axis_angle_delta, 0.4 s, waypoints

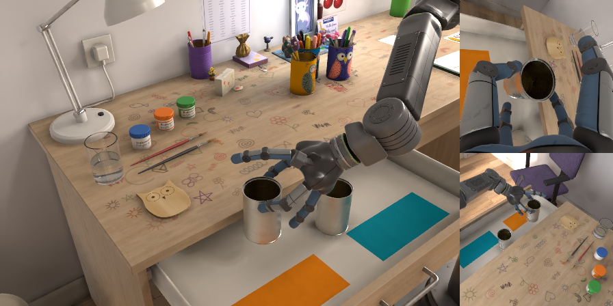R 399 -644 85, 2 -80 -60, -100 -2 0, 68, tips 0 -42 146, 90 0 145, 0 42 146, -91 0 145. Camera 1064 -589 625, -81 -15 -56, -16 99 -3

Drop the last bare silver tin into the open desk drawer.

position: 0.5 0.6 -8.7; rotation: -0.46 0.15 -0.87 0.1; gripper: 5.3; thumb: 0.0 1.2 -0.3; index: 0.0 0.0 0.0; middle: 0.0 -1.7 -0.5; ring: 0.0 0.0 0.0
